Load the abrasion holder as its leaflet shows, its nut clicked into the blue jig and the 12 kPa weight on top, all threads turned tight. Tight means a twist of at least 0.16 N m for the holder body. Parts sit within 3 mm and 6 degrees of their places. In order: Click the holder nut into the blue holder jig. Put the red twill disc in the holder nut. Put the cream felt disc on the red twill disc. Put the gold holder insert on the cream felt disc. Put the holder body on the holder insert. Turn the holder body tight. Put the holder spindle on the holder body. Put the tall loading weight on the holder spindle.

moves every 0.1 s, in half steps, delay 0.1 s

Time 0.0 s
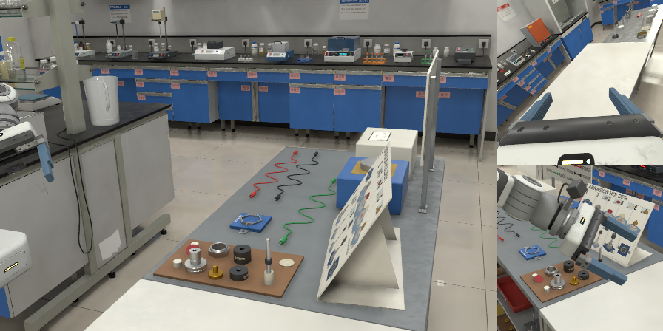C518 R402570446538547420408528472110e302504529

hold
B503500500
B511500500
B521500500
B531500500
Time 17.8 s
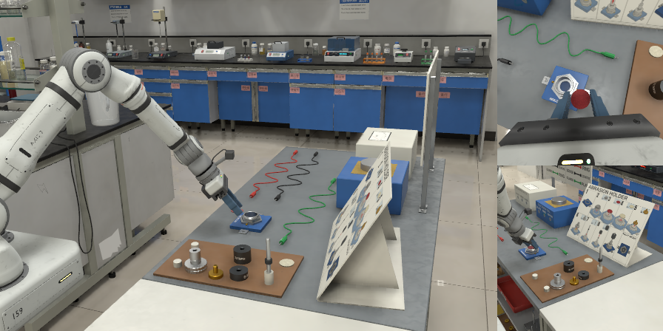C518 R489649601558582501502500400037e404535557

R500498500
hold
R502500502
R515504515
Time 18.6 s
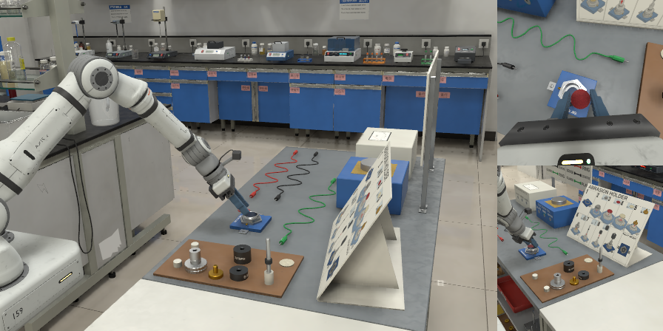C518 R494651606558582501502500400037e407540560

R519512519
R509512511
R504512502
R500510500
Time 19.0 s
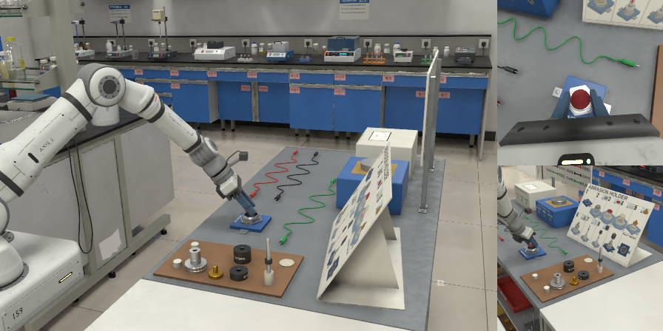C518 R498653610558582501502500400037e410546563

R500508500500500500507
hold
hold
hold
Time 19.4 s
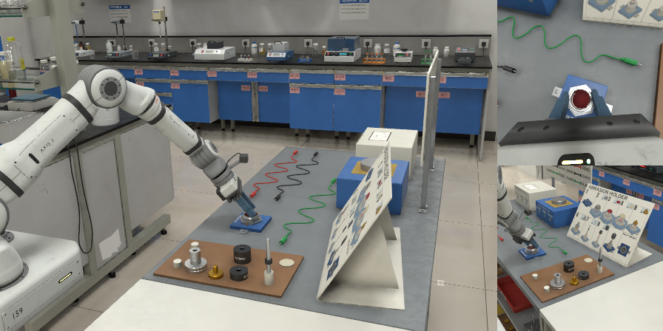C518 R498654610558581501502500400044e410546563

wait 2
R500488496
R503476488500502500500
R515474455498516498500
R527486419498530496503
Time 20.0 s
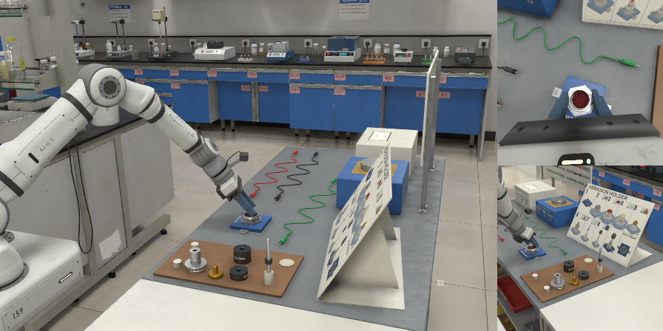C518 R498652609558581501501500400044e410545562

R534496396496542494500
R537496390496548492504
R535496390495552490500
R533496390495554490500
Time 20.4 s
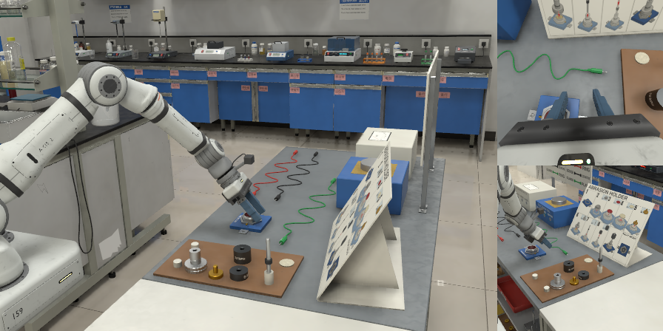C518 R505650590559579483475499403048e412544558

R533498390495556490500
R531496390495556490503
R531496390494554492500
R531496390494550492500
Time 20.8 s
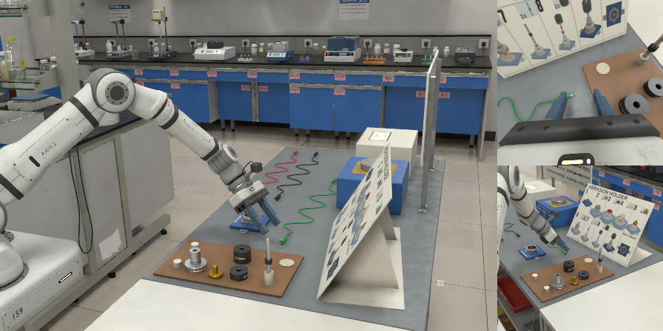C518 R512650565552573456436499423051e420549552

R530500394494542494500
R528506406496532494500
R518514435498518496500
R508520466
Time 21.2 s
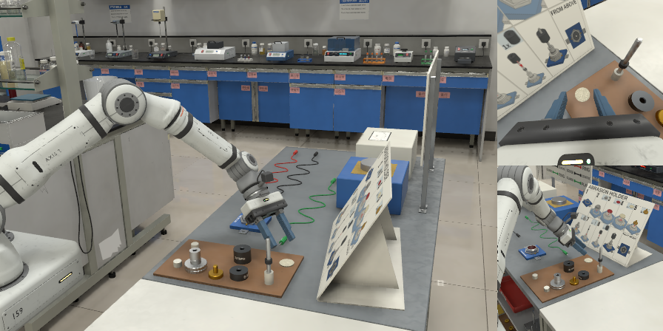C518 R518650545541570441418500443051e427554547

R503514490
hold
hold
hold
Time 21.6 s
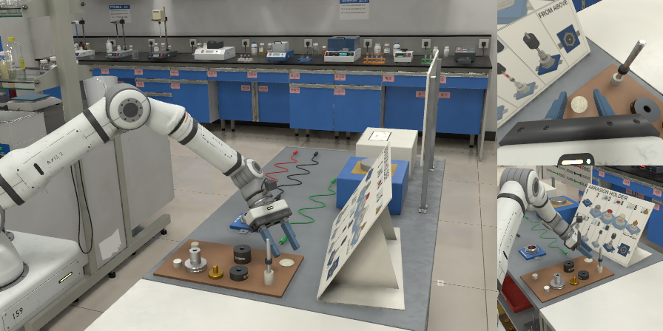C518 R519653542540569440417500444051e428555546

hold
R502506504
R502512508
R502518508
R502520506
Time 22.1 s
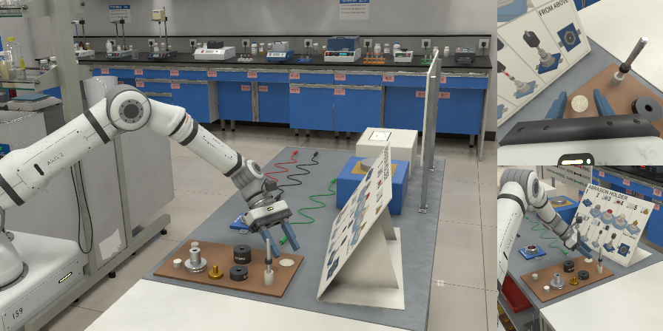C518 R519654543540569440417500444051e428557547

R500522502500498500500
R500522502
R500516500
R500510500
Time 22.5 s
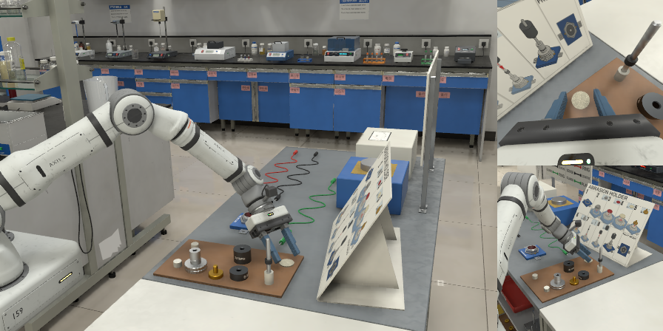C518 R519658544541569441418500443051e429559548

R500510500
R500510500
hold
R500504500
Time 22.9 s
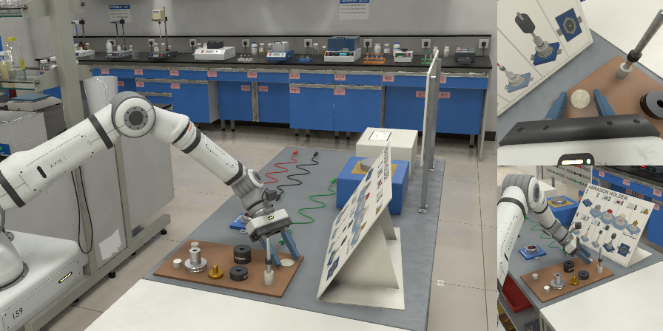C518 R519660544541569441418500443051e430561548

R500504500500500500484
hold
hold
hold
hold
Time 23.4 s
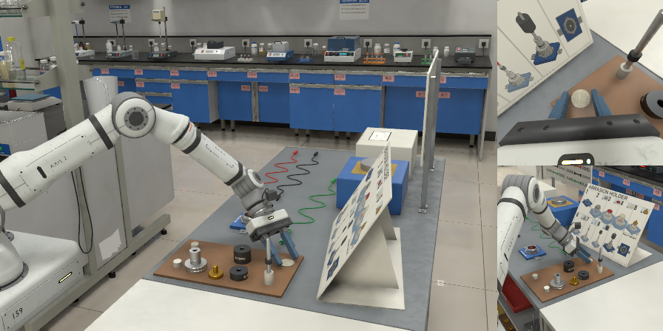C518 R519660544541569440418500443037e430561548

hold
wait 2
R500488500
R498472506502498500500
R486458531500484500500
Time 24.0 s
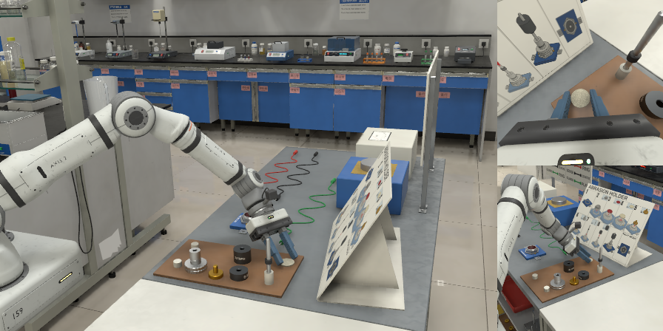C518 R519659544541569441418500443037e430560548

R470460562500466500500
R463468582500452500500
R463478584500446500500
R463484582500442500500
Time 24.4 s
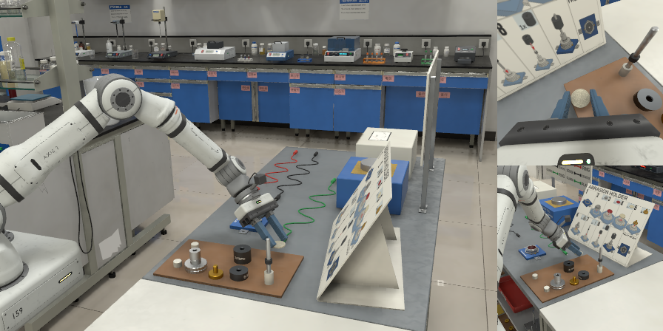C518 R513651559557569456439500421037e420547551

R463486582500442500500
R461484582500442500500
R461484584500442500500
R457486588500446500500
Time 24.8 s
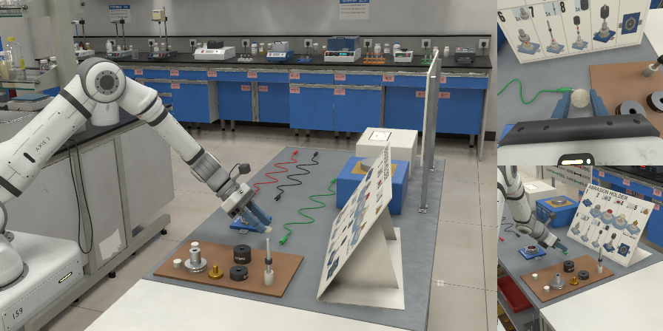C518 R506649573569569479471500404037e413540551

R455488587500452500500
R464496568500470500500
R478504541
R491506517
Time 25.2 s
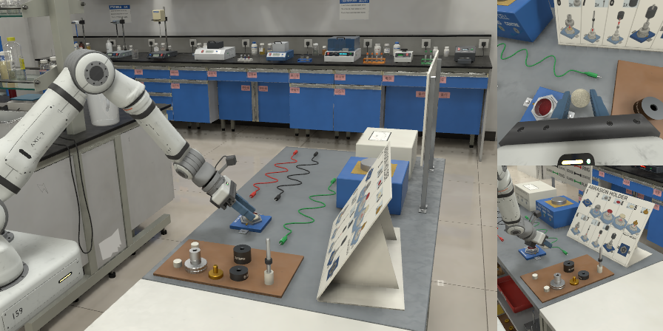C518 R498647589573569498498500400037e407535553

hold
hold
hold
R503504524
R501508550
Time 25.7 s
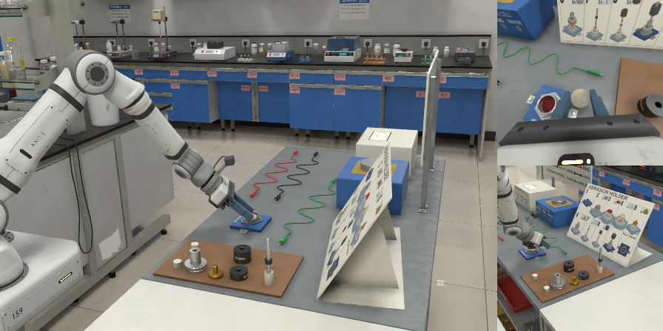C518 R497647590573569499498500400037e407536555

R500512566
R500512564
R501510556
R501510550
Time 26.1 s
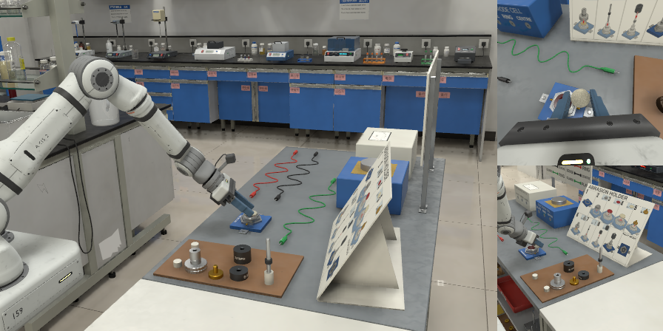C518 R497650601572569498498500400037e407541561

R500510538
R500510526
R501512512
R502514502
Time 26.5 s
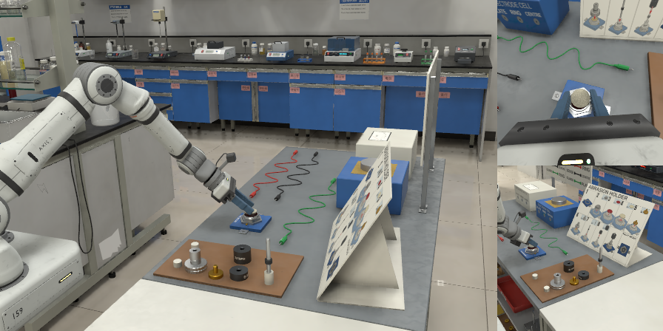C518 R497652610572569498498500400037e407546566

R500510498
R498508498500500500507
hold
hold
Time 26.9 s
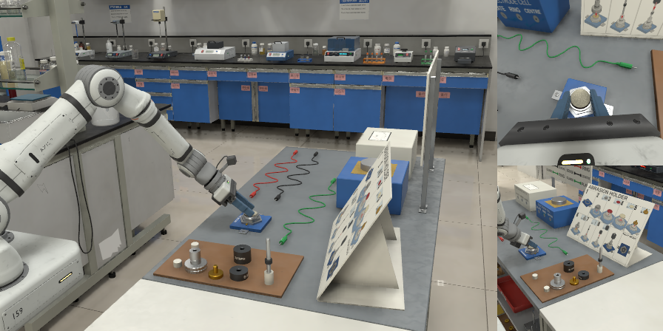C518 R497654610573569498498500400043e408546566

hold
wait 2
R500488498
R497476490500500502497
R489474457
